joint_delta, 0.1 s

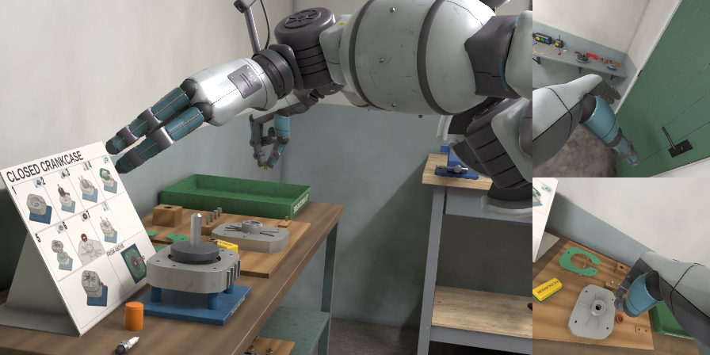R joints 121 85 -85 134 61 -77 64, 594 -380 1078, 5 -1 -100, 98 -21 5, 0, tips 22 44 153, 26 66 155, 9 56 78. L joints 79 113 -41 138 50 -80 153, 531 590 1238, 79 5 -61, 9 -100 3, 119, tips 21 14 152, 30 -130 154, 6 -130 154. Torso joints 435. Base. Camera 157 1553 1380, 22 -96 -17, -97 -23 7

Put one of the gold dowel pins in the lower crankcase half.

R533428481518498447574501t503513496i501485494m500499501 L502500498500500501499500t500500500i500500500m500500500 B500500500
